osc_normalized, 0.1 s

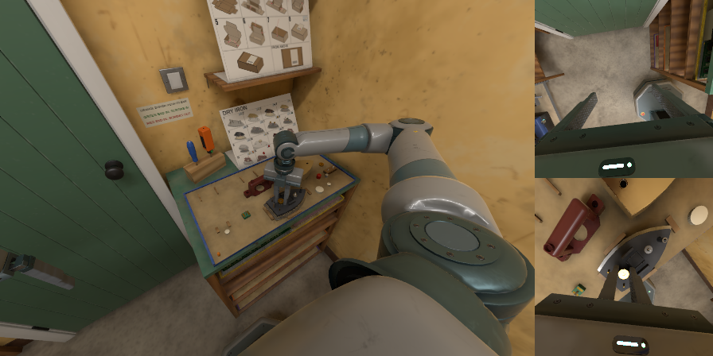R 461 -344 60, 0 0 -100, -80 -60 0, 24. L 496 344 142, 0 0 -100, 0 -100 0, 128. Base. Head -34 44. Camera 122 -46 622, 59 -40 -70, -56 -83 0

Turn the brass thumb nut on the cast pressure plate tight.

[-0.005, 0.000, 0.000, -0.001, 0.004, -0.340, 0.66, 0.000, 0.000, 0.000, 0.000, 0.000, 0.000, -1.00, 0.000, 0.000, 0.000, 0.000, 0.000]
